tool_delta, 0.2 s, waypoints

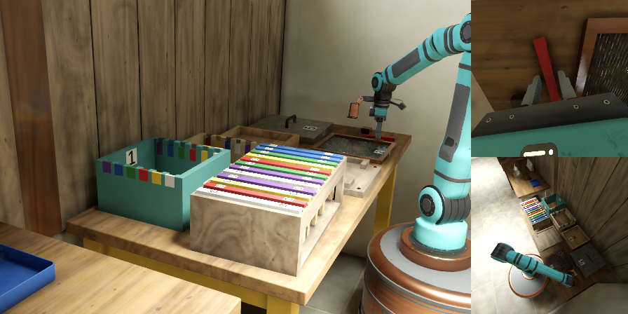R 623 584 2079, 0 100 0, -27 0 -96, 34. Camera 609, 1 32 95, 100 -3 0

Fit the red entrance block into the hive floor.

R500500509500500500500
